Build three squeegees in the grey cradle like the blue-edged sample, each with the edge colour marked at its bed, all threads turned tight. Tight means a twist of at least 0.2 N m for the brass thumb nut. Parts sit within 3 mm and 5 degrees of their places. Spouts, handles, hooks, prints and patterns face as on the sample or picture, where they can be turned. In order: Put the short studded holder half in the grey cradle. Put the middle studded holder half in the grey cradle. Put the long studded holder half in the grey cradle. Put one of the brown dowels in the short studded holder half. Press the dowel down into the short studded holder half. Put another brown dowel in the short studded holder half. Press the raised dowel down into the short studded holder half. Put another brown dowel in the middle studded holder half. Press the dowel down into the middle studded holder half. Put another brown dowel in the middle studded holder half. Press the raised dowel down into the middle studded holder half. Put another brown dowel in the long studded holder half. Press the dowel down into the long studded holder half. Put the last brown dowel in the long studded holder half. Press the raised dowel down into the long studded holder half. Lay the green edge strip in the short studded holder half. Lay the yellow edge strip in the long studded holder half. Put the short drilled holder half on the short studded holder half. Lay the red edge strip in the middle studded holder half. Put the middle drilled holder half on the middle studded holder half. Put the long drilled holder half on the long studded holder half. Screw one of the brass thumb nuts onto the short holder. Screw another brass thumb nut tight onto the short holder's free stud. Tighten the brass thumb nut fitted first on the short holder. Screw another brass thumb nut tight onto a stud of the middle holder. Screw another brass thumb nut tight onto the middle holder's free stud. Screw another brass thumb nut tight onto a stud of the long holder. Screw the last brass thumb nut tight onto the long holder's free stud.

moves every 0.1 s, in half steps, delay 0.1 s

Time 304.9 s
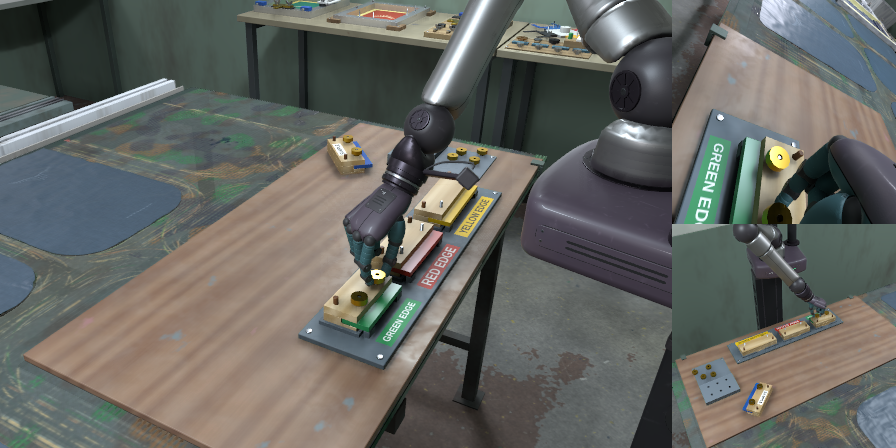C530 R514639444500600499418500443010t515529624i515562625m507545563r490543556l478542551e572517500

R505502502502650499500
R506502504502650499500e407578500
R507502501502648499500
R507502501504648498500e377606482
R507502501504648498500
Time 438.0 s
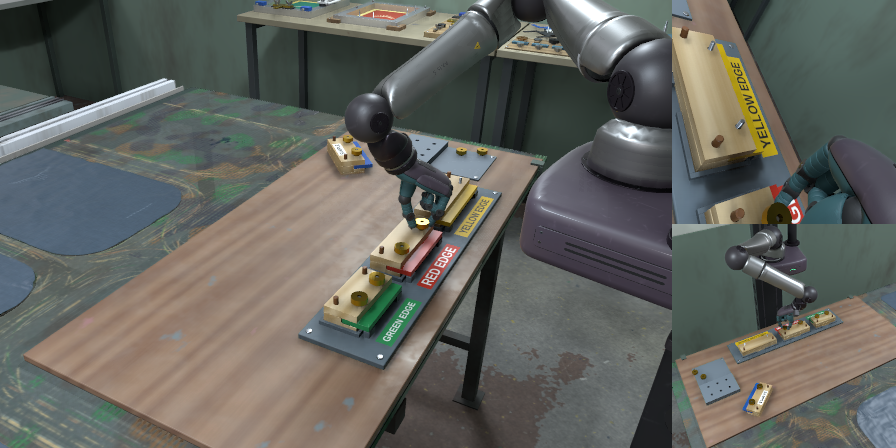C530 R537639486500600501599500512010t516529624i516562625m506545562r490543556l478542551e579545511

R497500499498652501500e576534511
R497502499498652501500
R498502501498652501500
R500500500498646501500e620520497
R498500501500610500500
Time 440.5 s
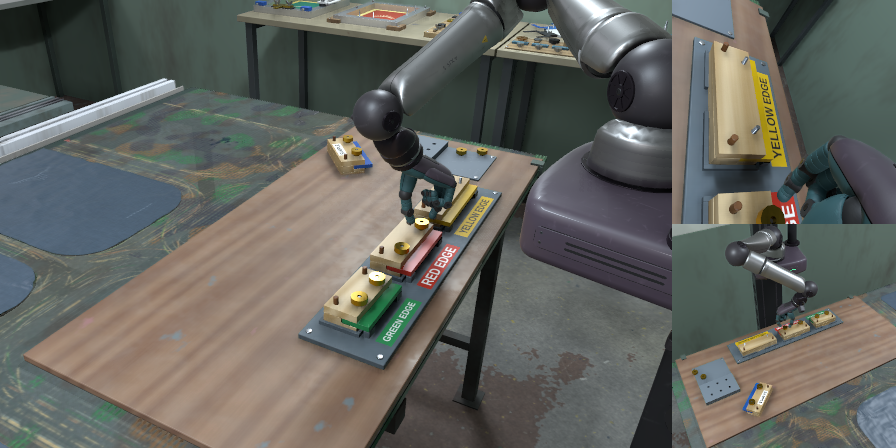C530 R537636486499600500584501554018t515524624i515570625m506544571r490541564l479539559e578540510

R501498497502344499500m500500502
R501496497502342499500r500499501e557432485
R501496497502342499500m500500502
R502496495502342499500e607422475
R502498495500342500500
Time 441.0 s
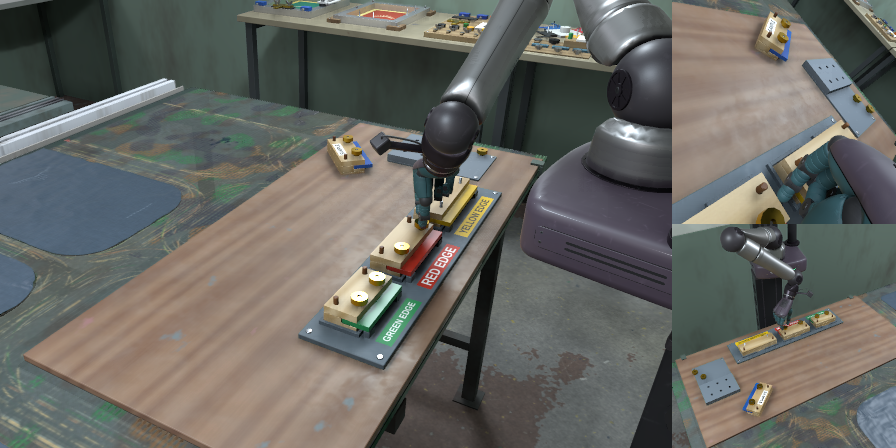C530 R536636487500600500492500600018t515524624i515570625m506544574r490540566l479539559e585528507

R504498494500344500500e631426456
R503498497500342500500
R506498498501342502500
R508498499503342501500
R512500502502342499500
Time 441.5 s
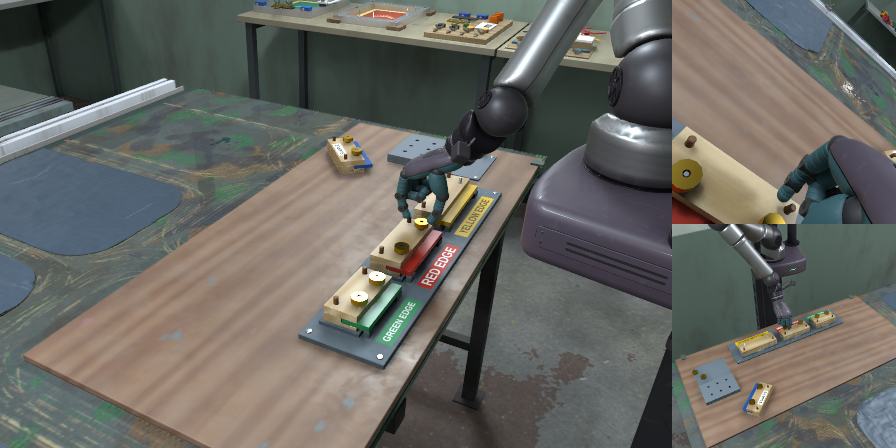C530 R535636486499600500408499539018t515524624i515570625m506544574r490540566l479539559e607513500

R512500504502342499500e561540507
R511500506499344498500e532558525
R509498505499344498500e497566538
R505498507497344499500e461568547
R502498506499344498500
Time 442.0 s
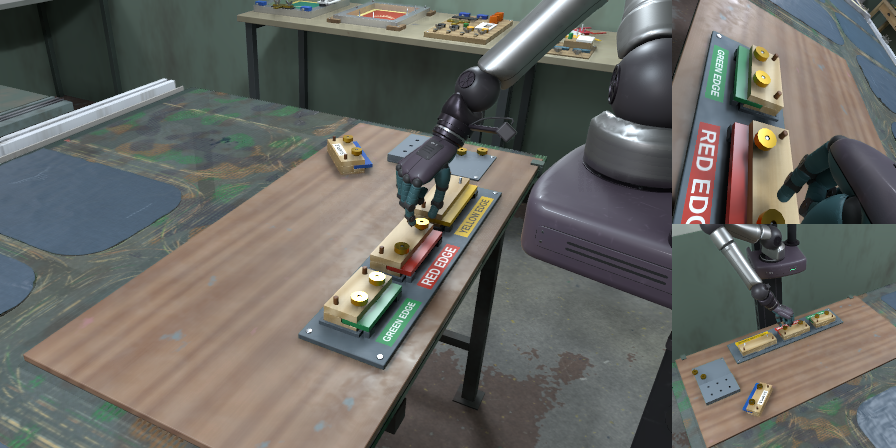C530 R537636485500600501423501436018t515524624i515570625m506544574r490540566l479539559e617519501

R500498504497344499500
R499498503499344498500
R498500501499344498500
R496504502499344498500
R496512500499344498500
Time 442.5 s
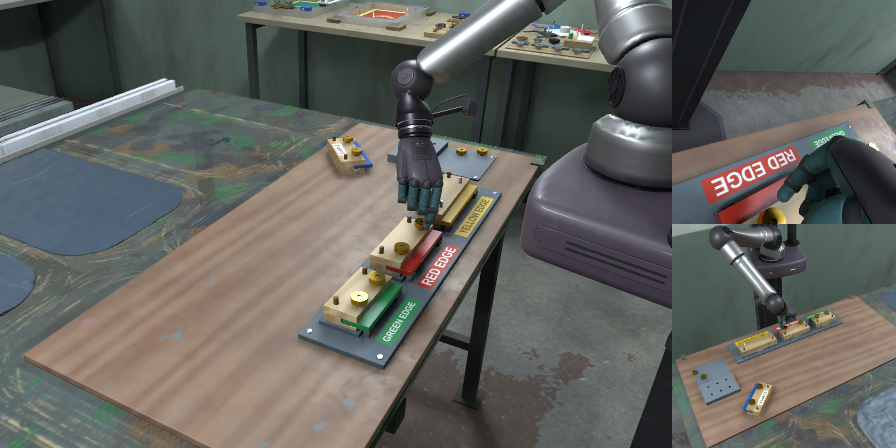C530 R538636486499600501520501402018t515524624i515570625m506544574r490540566l479539559e600529509

R496518502499352498500
R496516500499392498500e413516495
R497508499499438498500
hold
hold
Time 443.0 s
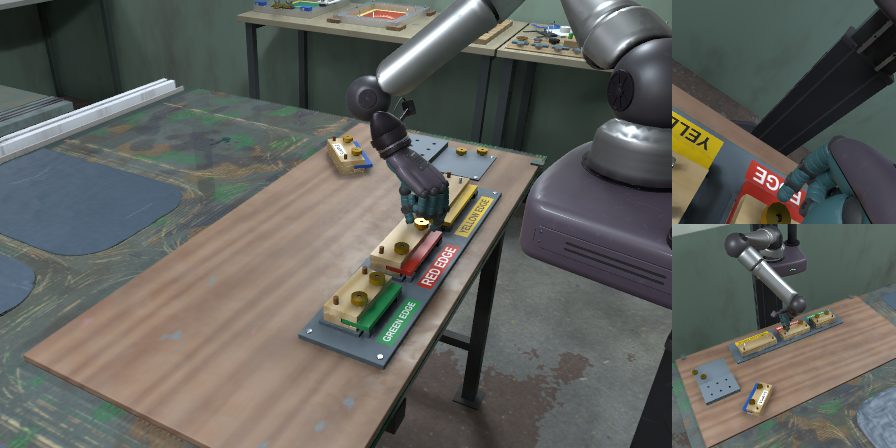C530 R537639486499600500584500446018t515524624i515570625m506544574r490540566l479539559e580532508

hold
hold
Rt500504501i499495500
hold
Rt500504500i500495500
Rt500506500i501494500
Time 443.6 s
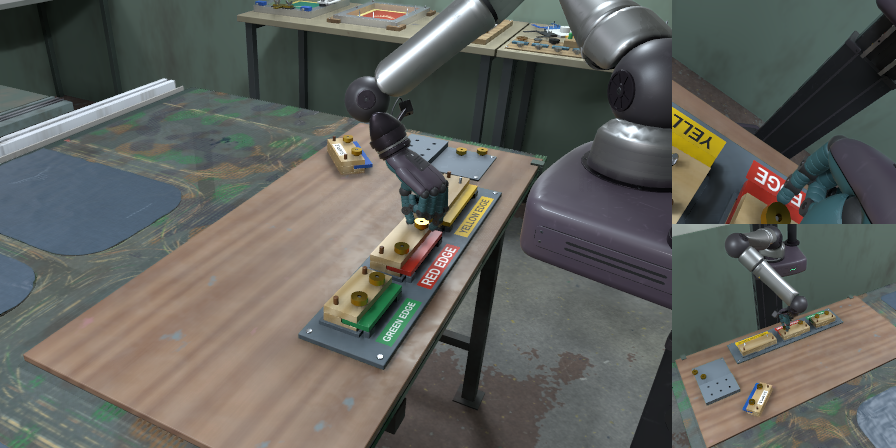C530 R537639486500600500585500447014t515526625i515567626m507544574r490540566l479539559e579532508

Ri501494500
Rt500503499i500496499
Rt501509497i501490497m500500498r500500498l500500499
Rt502516495i503484494m500500497r500500497l501500497
R500500500500522500500t502519494i503482493m500500497
R502500499500564500500t502519494i503481493m500500497r500500497l501501497
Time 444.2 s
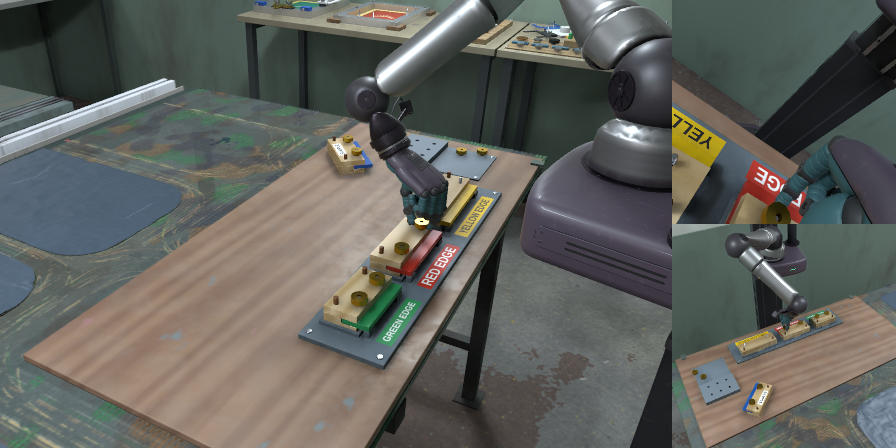C530 R537639486500600500585500447009t515529624i515563626m507544573r490540564l479539558e579532508

R502500499500604500500m500500497r500500497
R502498499500628500500m500500497l500500498e597502509
R502498499500638500500i503482494m500500497r500500497l500500498
R502498499500640500500
R502498499500642500500t503519494m500500497r500501497l500501498
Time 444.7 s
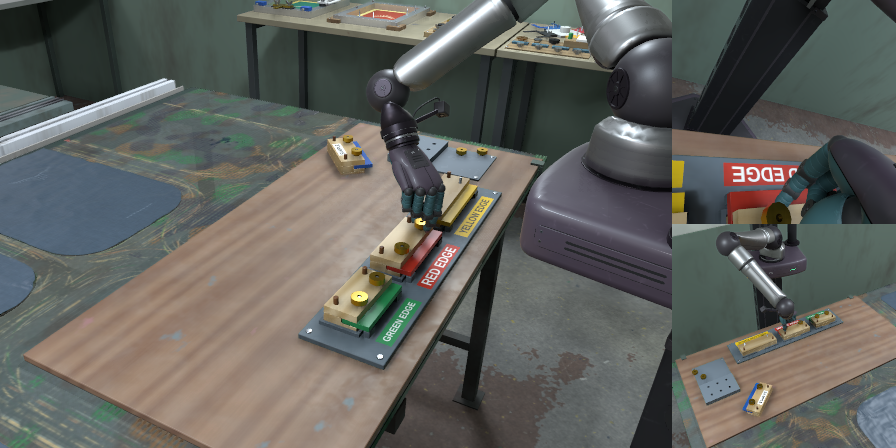C530 R537639486500600500537500407009t514529624i515563625m507544568r490540560l479540554e592532510

R500498500498642501500
R502500499499642503500m500500497l500501498
R502498499499642503500m500500497r500501499
R501498497501642502500
R501498497501642502500
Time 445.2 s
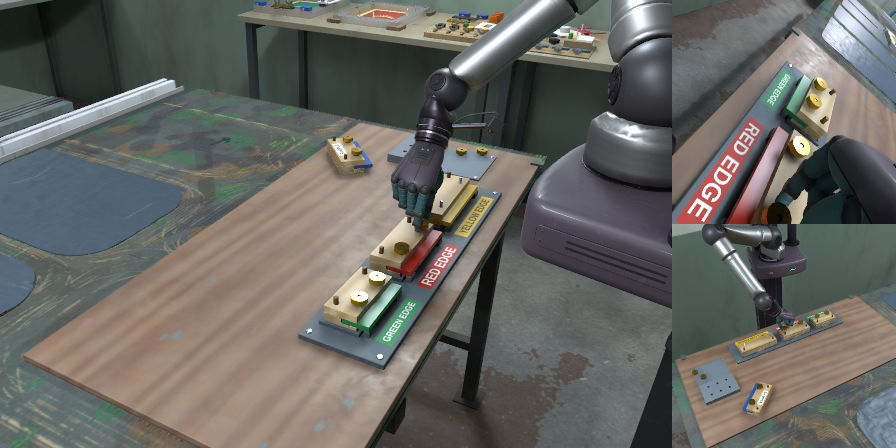C530 R537639486500600500444500417009t514529624i515563625m507544564r490541557l478541552e613527506

R501500497501642502500t504519494m500501499r499501499
R501498497501642502500
R501498497501642502500
R501498497500642500500e435484506
R502500499500642500500
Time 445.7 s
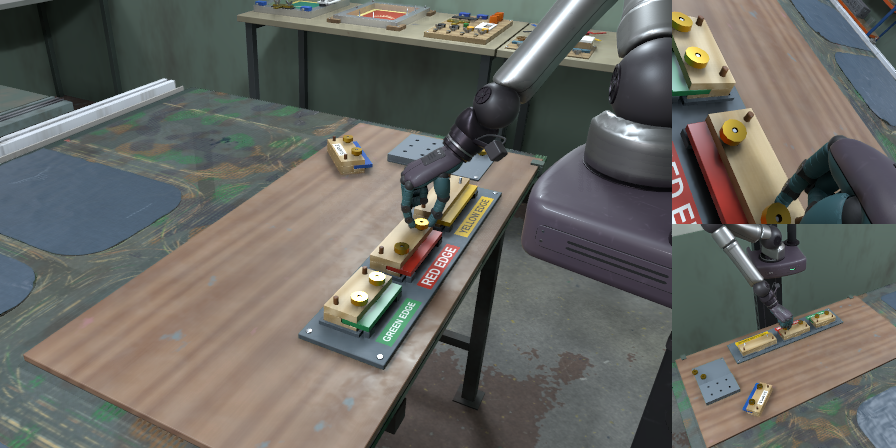C530 R536639486500600499400500501010t514529624i515562625m507545562r490542556l478541551e615517500

R504500498502642499500
R506500498501640497500e398558541
R506500498501640497500
R505500496501640497500e388584538
R505500496501640497500
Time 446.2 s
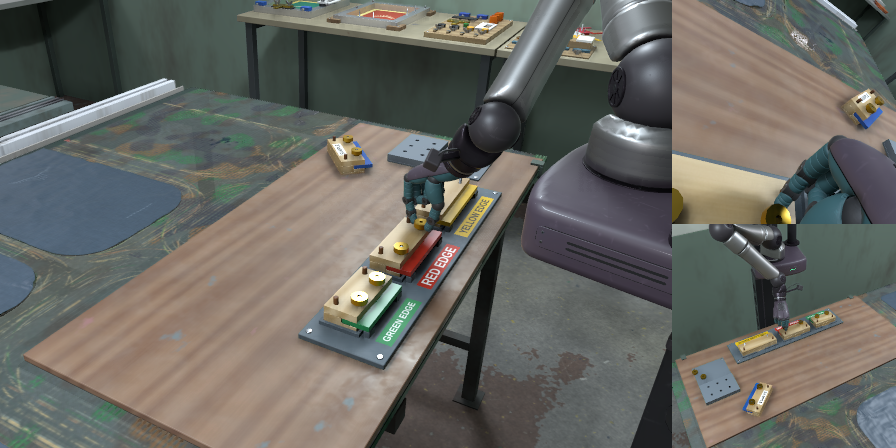C530 R536639486498600499445500584010t514528624i515561625m507545562r489542556l478541551e599523506

R502500495501640497500e403588521
R502500495501642497500
R500500496500642496500e441582514
R500500496498642496500e453562507
R500500496499642498500t505520494i502484495r500501499e464536502
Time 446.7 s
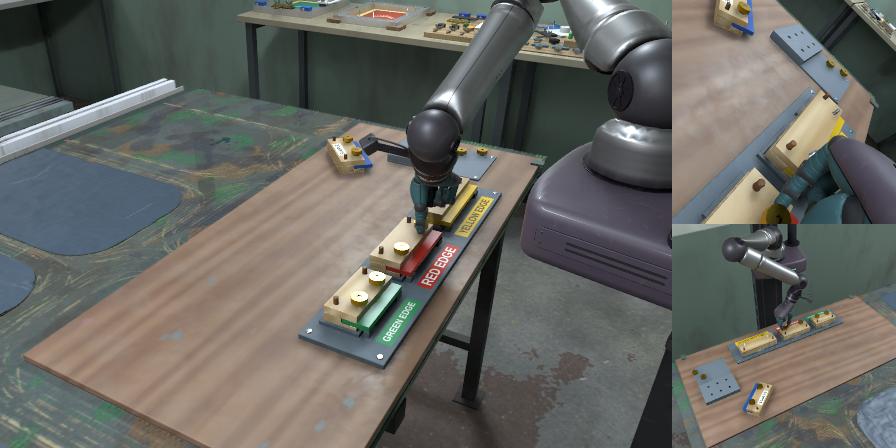C530 R537639486499600500538500592010t514528624i515561625m507545562r489542556l478541551e581538510

R500500496499642498500
R498498496500642500500
R499500498500642500500t505521494i503484494e526540511
R499500498500642500500
R500500500498642501500
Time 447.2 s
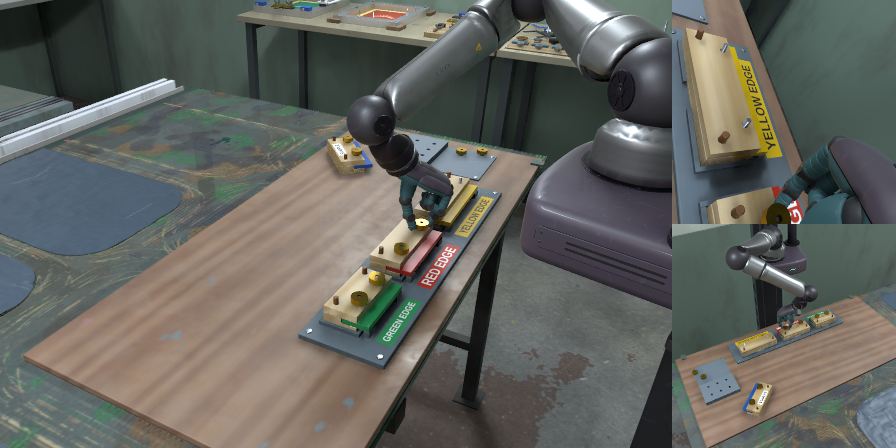C530 R537639486500600501598500520010t515529624i515562626m507545562r490543556l478541551e579546511

R499500498498642501500e576536511
R500500500498642501500
R500500500498642501500
R500500500498642501500
R500500500498620501500e604516493
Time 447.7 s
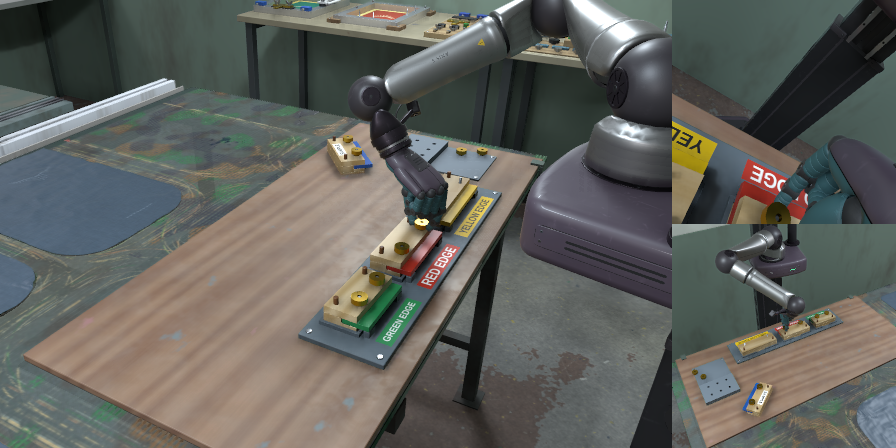C530 R537639486500600501572500430010t515529624i516562625m507545562r490543556l478541551e594552514

R500500500498578501500
hold
hold
hold
hold
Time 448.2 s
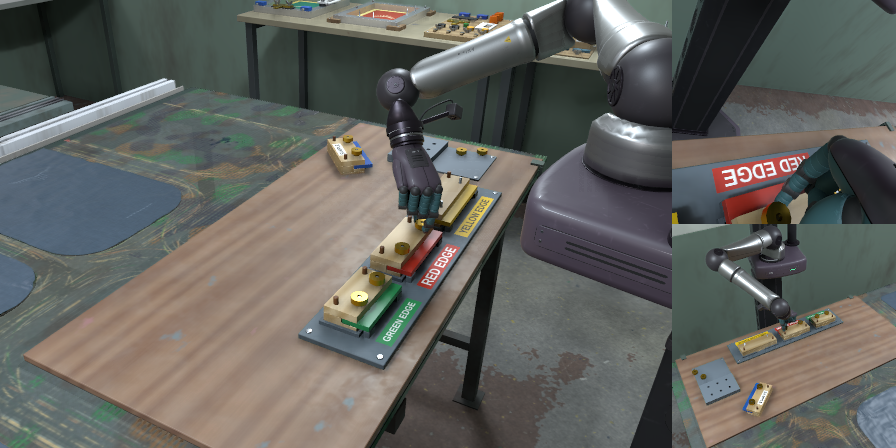C530 R537639486500600500526499404009t515530624i516563625m507545562r490543556l478541551e607554513

R501500497503498501500t504514496i502486496
R501500497503496501500t501505499i500495499
R502498499500490500500t500499500i500501500
R502496499500480500500t500497500i500503500
R502490499500440500500t500495500i500505500
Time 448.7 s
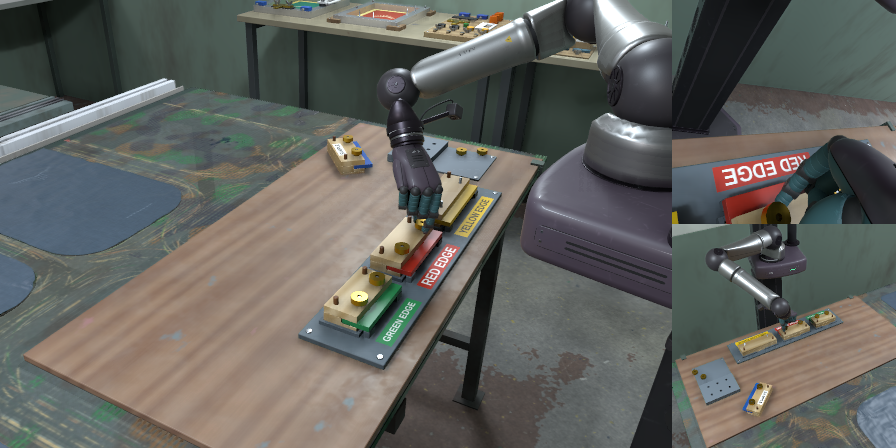C530 R537639486500600500528500404011t515528625i515564626m507545562r490543556l478541551e606553513

R499482498500396500500t500494500i500506500m500499505r500498504l500500503
R499480498500362500500t500497500m500498507r500499504l500499503e395476503
R498482496502348499500i500502500m499499508r500498507l501498506e393476497
R499488498502342499500m499500506l501499503
R499492498501340497500m500500505r500500504l500500503e404448484
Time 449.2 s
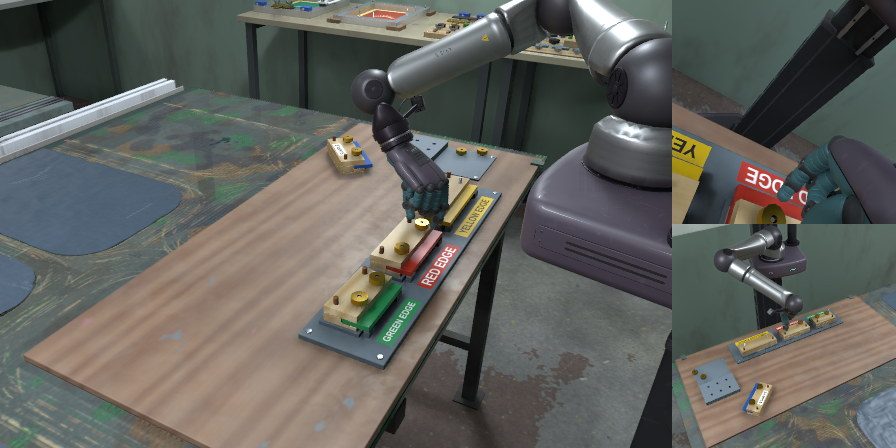C530 R537637486499600500581501442019t515523624i515571626m507543569r490541560l478540555e592550514

R499496498501340497500m500500502r500500502l500500502e415430477
R500498500501340497500m500500502r500500502
R502498499501340497500
R502498499501340497500r500500502l501500501e489440483
R501498497502340499500
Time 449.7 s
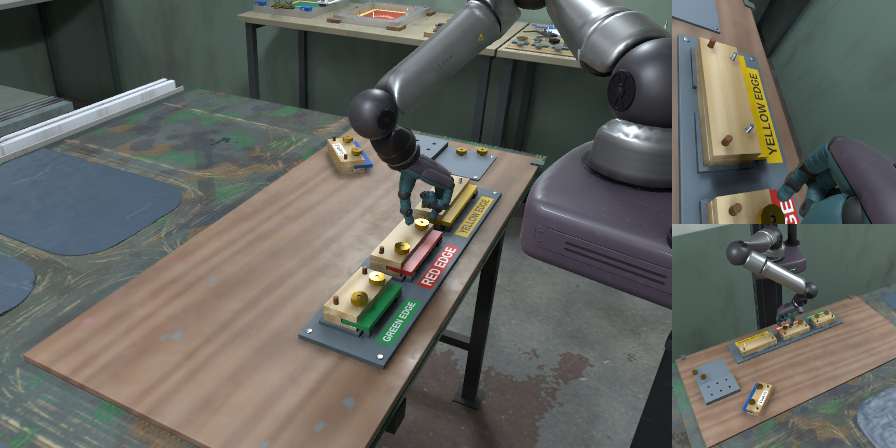C530 R537636486499600500588500547019t515523624i516571626m506543574r490541565l478540558e577538510

R501498497500340500500e537438485
R501496497500340500500
R502496495500340500500e587426479
R502496495502340499500
R502498495502340499500e625428467
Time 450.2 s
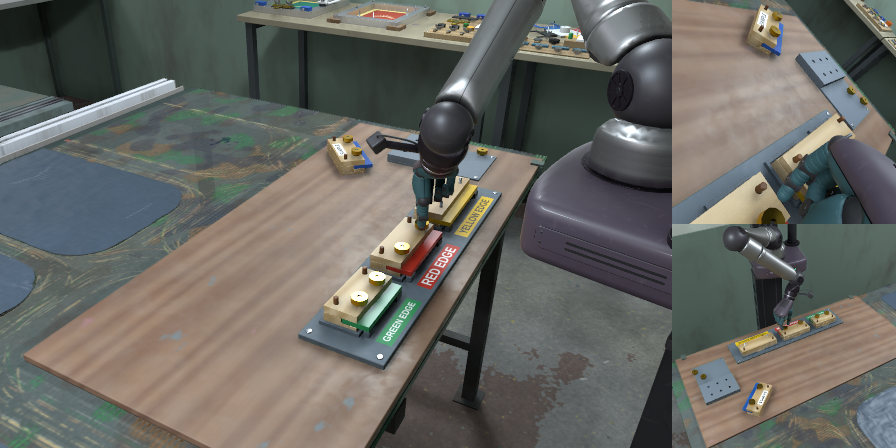C530 R536636487500600500498500600019t515523624i516571626m506543574r490541566l479540559e584525506

R502498495501340502500
R503498497501340502500
R506498498501340502500
R511500500502340499500
R513500501501340497500
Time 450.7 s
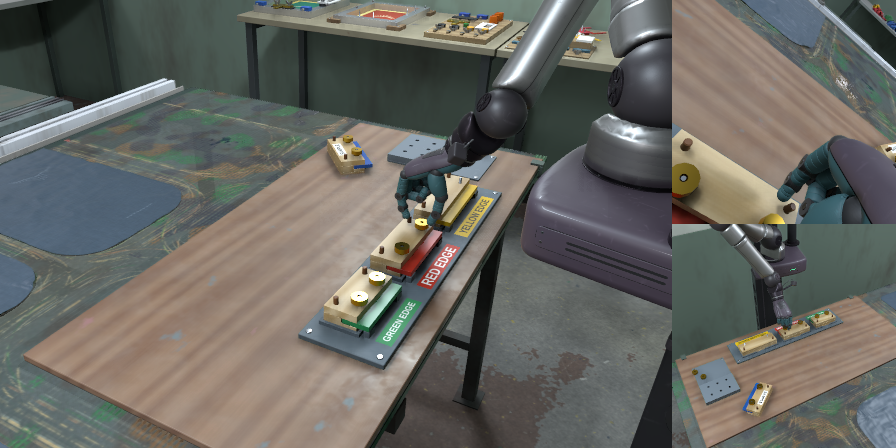C530 R535636486499600500410499543019t515523624i516571626m506543574r490541566l479540559e607512499

R513500505501340497500e568560517
R511500506499340498500e531574533
R508500508500340500500e490578543
R502498506498340501500
R500498504498342501500
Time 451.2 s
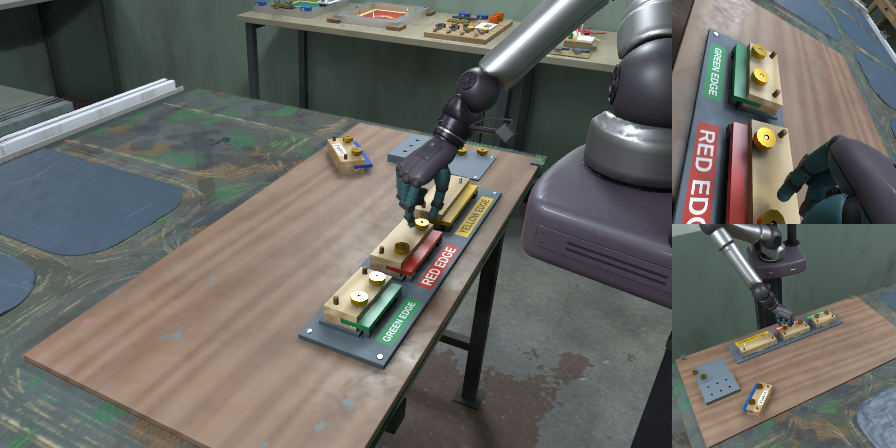C530 R537636485500600501422501438019t515523624i516571626m506543574r490541566l479540559e617521502

R500496504497342499500
R499498503499342498500
R496500502499340498500
R496506502499340498500
R496514500499340498500
